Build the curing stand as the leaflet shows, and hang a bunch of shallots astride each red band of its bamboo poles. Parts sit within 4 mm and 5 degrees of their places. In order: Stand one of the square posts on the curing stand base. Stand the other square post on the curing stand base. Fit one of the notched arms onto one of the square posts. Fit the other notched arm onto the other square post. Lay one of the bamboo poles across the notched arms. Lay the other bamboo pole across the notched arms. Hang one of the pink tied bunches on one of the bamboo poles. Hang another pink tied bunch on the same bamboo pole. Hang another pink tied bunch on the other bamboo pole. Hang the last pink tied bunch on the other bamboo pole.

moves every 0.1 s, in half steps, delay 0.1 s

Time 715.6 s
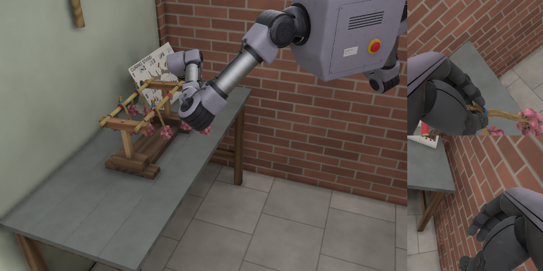C534 R633695686499600498453501588030t515524624i522569625m505569625r487570622l467570610e673685600 L483699607501600500457501410009t516466624i521443626m505442625r489448622l471447609e488661506

L459404549500494500500
L455408551502494501500
L448418561503494500500
L441430568503494500500
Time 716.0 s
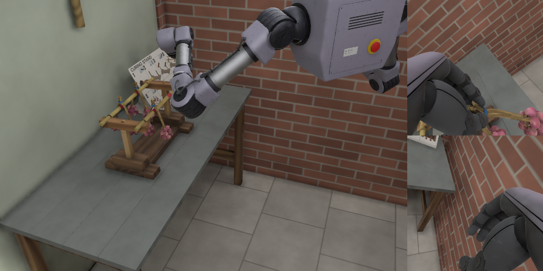C534 R633695686499600498453501588030t515524624i522569625m505569625r487570622l467570610e673685600 L473679618501600501461501408009t516466624i521443626m505442625r489448622l471447609e481658520

L435448576501492498500
L431464581500490500500
L435484576502492501500
L443494567502494501500
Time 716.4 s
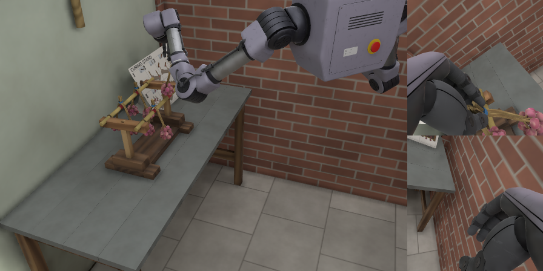C534 R633695686499600499453501588030t515524624i522569625m505569625r487570622l467570610e673685600 L460669633502600502466503406009t516466624i521443626m505442625r489448622l471447609e483660545

L453500554502494501500
L467502540
L482504522
hold
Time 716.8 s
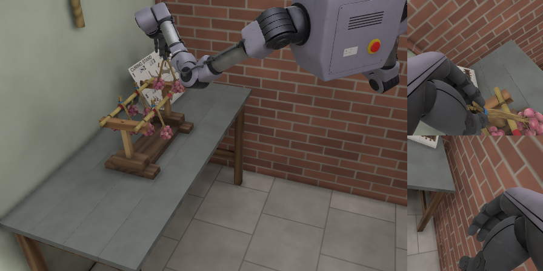C534 R633695686499600498453501588030t515524624i522569625m505569625r487570622l467570610e673685600 L451669643502600503469504405009t516466624i521443626m505442625r489448622l471447609e486656562

hold
hold
hold
hold
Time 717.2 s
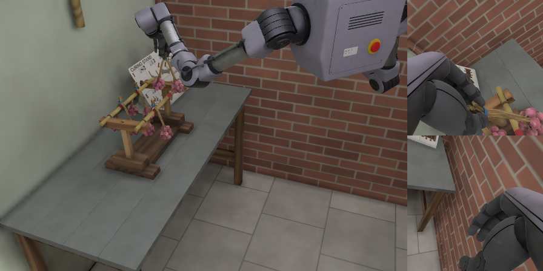C534 R633695686499600498453501588030t515524624i522569625m505569625r487570622l467570610e673685600 L451669644502600503469503405009t516466624i521443626m505442625r489448622l471447609e486656564

L497498497500498500500
hold
hold
hold
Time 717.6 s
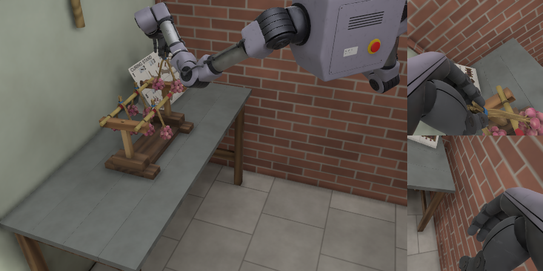C534 R633695686499600498453501588030t515524624i522569625m505569625r487570622l467570610e673685600 L451669643502600503470503405009t516466624i521443626m505442625r489448622l471447609e486656563

L500520503499502502500
L502542504497504500500
L503564503497502500500
L502572501
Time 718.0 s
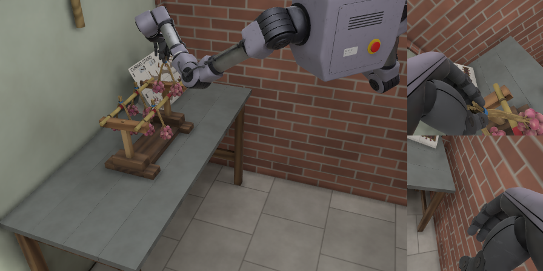C534 R633695686499600498453501588030t515524624i522569625m505569625r487570622l467570610e673685600 L451675644502600502468502405009t516466624i521443626m505442625r489448622l471447609e487657564

L500580500
L500578500
L500576500t501488497i499509497m500505499
L500578500
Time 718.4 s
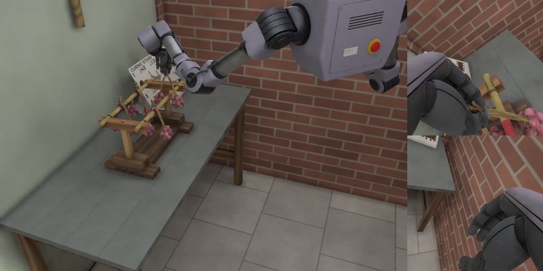C534 R633695686499600498453501588030t515524624i522569625m505569625r487570622l467570610e673685600 L451691644501600501469502405009t516466624i521443626m505442625r489448622l471447609e490661562

L500570500
L500562500
L500550500
L500536500
